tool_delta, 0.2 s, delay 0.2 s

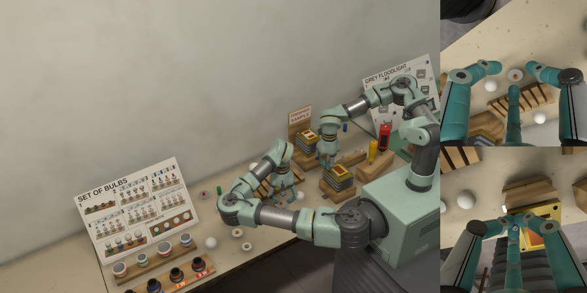R 310 1204 1283, 0 100 0, 95 0 -33, 0, tips 0 -6 145, 7 4 146, -7 4 146. L 105 1195 1114, 0 100 0, -90 0 -44, 38, tips 0 27 147, 23 -14 147, -24 -13 147. Base. Camera 1344, -7 63 77, 99 12 0

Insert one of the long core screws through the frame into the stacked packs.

R501496501500500500500t500510495i484493489m517492490 L500500500t500500500i500500500m500500500 B500500500
